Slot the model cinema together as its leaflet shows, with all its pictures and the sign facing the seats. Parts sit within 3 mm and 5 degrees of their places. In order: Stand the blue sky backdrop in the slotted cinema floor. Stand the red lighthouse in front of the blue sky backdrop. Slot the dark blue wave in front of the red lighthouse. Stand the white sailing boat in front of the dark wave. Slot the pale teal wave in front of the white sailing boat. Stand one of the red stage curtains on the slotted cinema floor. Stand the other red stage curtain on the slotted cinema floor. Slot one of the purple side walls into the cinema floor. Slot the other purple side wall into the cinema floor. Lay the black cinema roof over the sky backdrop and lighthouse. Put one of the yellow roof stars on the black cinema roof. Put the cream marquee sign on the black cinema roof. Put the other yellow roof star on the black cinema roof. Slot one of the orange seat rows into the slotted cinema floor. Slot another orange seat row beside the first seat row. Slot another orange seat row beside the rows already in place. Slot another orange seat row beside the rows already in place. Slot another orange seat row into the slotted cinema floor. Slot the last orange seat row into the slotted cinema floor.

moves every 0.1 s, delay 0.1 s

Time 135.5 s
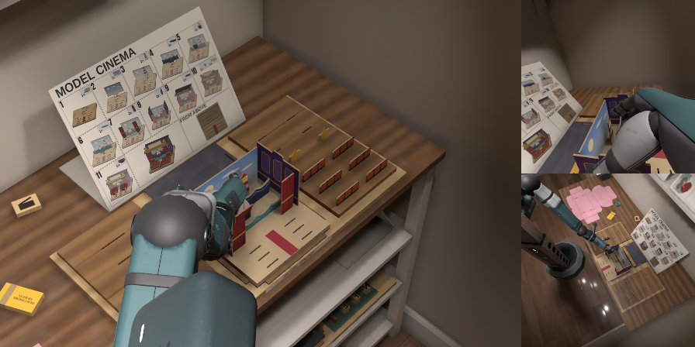C547 R472802516453562563578495563071t515488623i516606624m506543575e470704409

R496499497497496495500
R494498495494494491500t500514501i500485501
R493498494492492488500t500512500i500487500
R492497494491490487500t500512500i500488500
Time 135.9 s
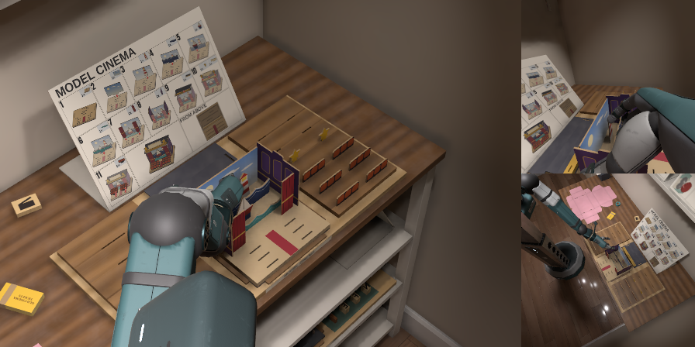C547 R471802514456570556573492568049t515501625i515588625m506544574e469702409

R491498494491489487500t500512500i500495500
R490498494492489487500t500501500i500499500
R490498494492489487500t500503500i500495500m500500499
R491499494491488487500t500502500i500498500m500500501
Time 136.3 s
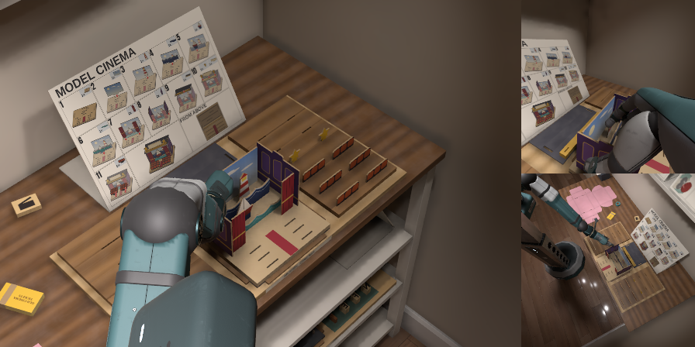C547 R467802511463583541560488579035t515511625i515580625m506544574e468698407

R491498495491488488500m500500501
R491498495492488488500t500499500i500501500m500500501
R491498494492488489500t500503500i500496500m500500499
R491499494492487489500i501500500m500500499
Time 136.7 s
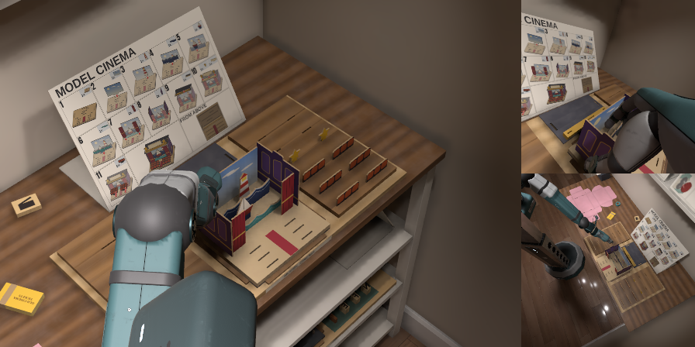C547 R464802508474594523541489591032t515513625i515577625m506544575e466695406

R490499494492487489500t500504500i500497500
R490499494493486489500t500501500i500502500
R491499494493486490500
R491499494493486490500m500500501
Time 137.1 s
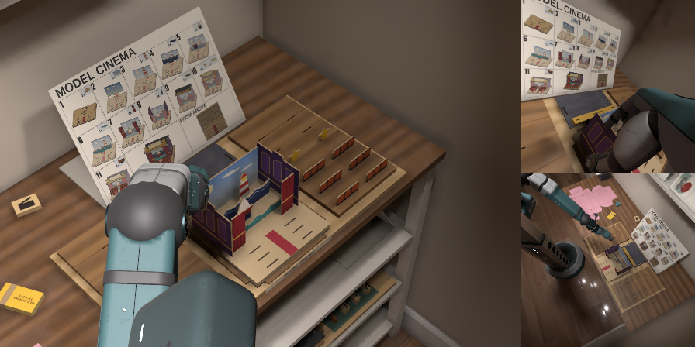C547 R461802505485598511523493597028t515516625i515576625m506544574e464694405

R491499494492486490500
R491499495493486491500
R492500495494488492500
R494500496496491495500
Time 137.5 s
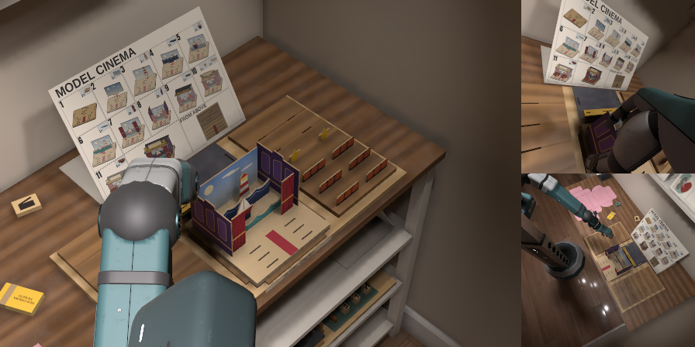C547 R458801502498600499503501600029t515516625i515577625m506544575e462693405

R497500498
hold
R499500499499500500500
hold
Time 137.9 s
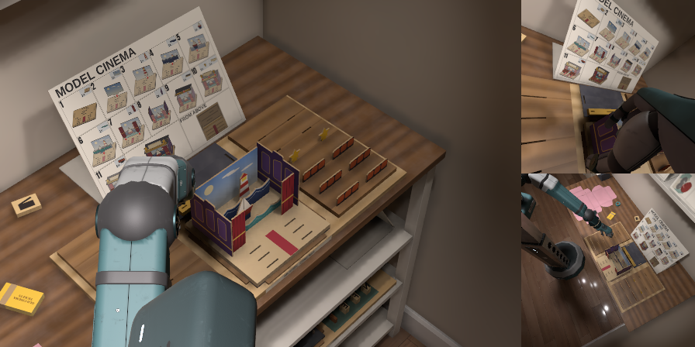C547 R457801501501600496498504600029t515516625i515577625m506544575e461693405

R500500500500500500500
B498500503
B492500510
B483500522
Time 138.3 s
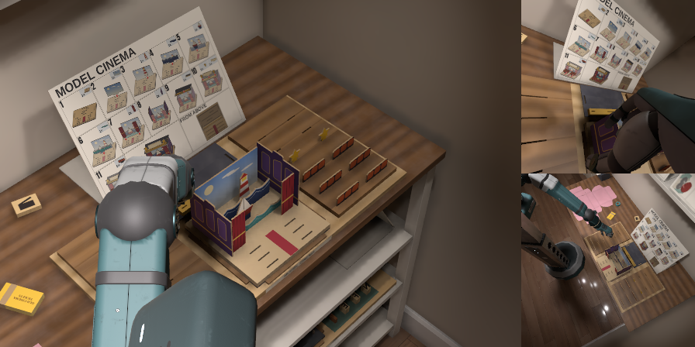C547 R456801501501600496497504600029t515516625i515577625m506544575e462693405

R500500500 B474499534
B466499545
B458498554
R500500500 B451497562
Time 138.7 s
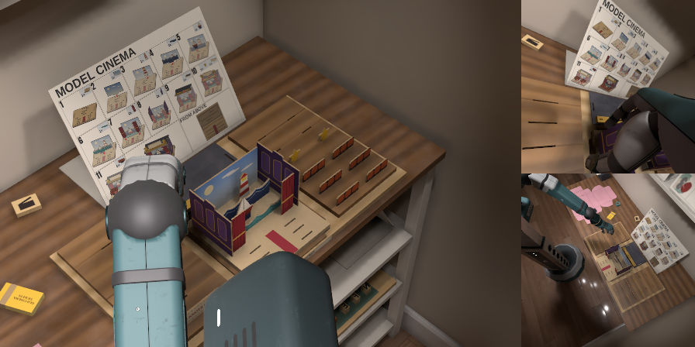C547 R449801501502600496485504599029t515516625i515577625m506544575e466693406

B446497570
R500500500 B442496574
B438495580
B436495583
